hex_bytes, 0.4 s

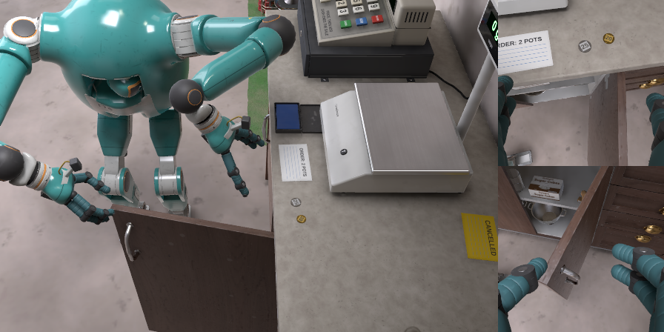R -327 988 745, 72 69 10, 22 -9 -97, 64, tips 0 -43 146, 12 38 147, -12 38 147. L 7 939 816, 57 81 -10, -19 1 -98, 126, tips 0 75 146, 12 -74 147, -12 -74 147. Camera 1945, 0 76 66, 100 -1 0

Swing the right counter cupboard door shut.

689A5CBD07CA84A82786480080980080084980180084980181580C7EA7F57F6812000800800800800800800800800800
